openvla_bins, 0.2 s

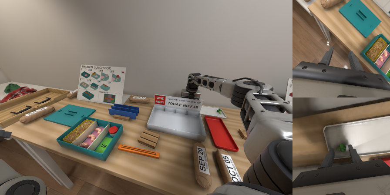R 295 58 704, 1 83 55, 98 10 -17, 45. L -520 135 334, -16 47 87, 96 -15 26, 49. Base. Camera 1292, 0 -87 -49

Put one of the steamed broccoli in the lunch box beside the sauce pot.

128 136 133 128 128 128 104 128 128 128 128 128 128 113 128 128 128
